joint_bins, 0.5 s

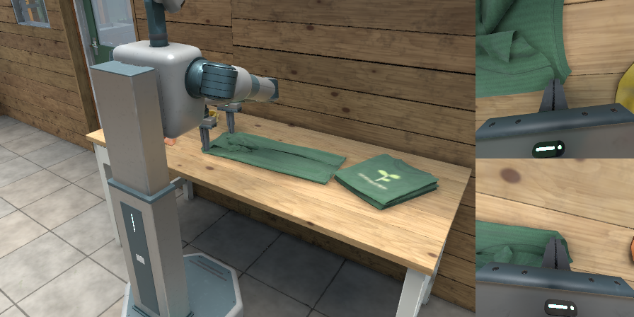R joints 71 -6 -106 97 70 -82 103, 405 145 817, 0 -5 -100, -7 100 -5, 2. L joints 77 30 -103 85 81 -67 62, 642 167 817, 1 -6 -100, -7 100 -6, 2. Torso joints 783. Base. Camera -836 -996 1648, 70 54 -47, 59 -80 -3

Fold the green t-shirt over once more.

134 145 141 154 127 133 131 3 142 118 126 134 128 102 143 0 128 128 128 128
